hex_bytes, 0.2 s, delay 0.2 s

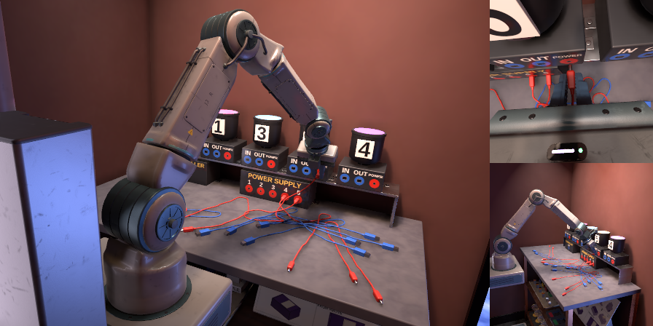R 254 354 1044, 23 83 51, 91 0 -42, 12. Base. Camera 502, 2 30 95, 100 -6 0

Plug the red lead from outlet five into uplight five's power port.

81B800818800800800FF1800800800
